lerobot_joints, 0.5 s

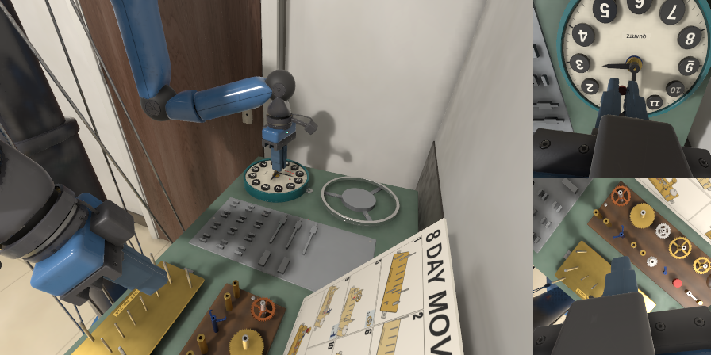R joints 21 -20 140 25 -105 -53, 345 -219 189, 34 31 -89, 67 -74 0, 0. L joints 10 -7 113 0 -105 151, 381 269 76, 0 -1 -100, 33 94 -1, 10. Torso joints 792. Base. Camera 544 -371 477, -25 79 -56, 96 29 -2
{"right_j1.pos": 20.7, "right_j2.pos": -20.3, "right_j3.pos": 139.9, "right_j4.pos": 24.8, "right_j5.pos": -105.1, "right_j6.pos": -53.2, "right_grip.pos": 0, "left_j1.pos": 10.3, "left_j2.pos": -7.5, "left_j3.pos": 112.6, "left_j4.pos": 0.4, "left_j5.pos": -105.1, "left_j6.pos": 150.5, "left_grip.pos": 10, "t1.pos": 792.1, "forward.pos": 0.0, "left.pos": 0.0, "turn_left.pos": 0.0}

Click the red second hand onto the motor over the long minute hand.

{"right_j1.pos": 20.6, "right_j2.pos": -20.4, "right_j3.pos": 140.0, "right_j4.pos": 24.8, "right_j5.pos": -105.0, "right_j6.pos": -53.1, "right_grip.pos": 0, "left_j1.pos": 14.0, "left_j2.pos": -9.0, "left_j3.pos": 113.5, "left_j4.pos": 0.1, "left_j5.pos": -104.6, "left_j6.pos": 155.7, "left_grip.pos": 0, "t1.pos": 792.1, "forward.pos": -0.1, "left.pos": -0.1, "turn_left.pos": 0.0}
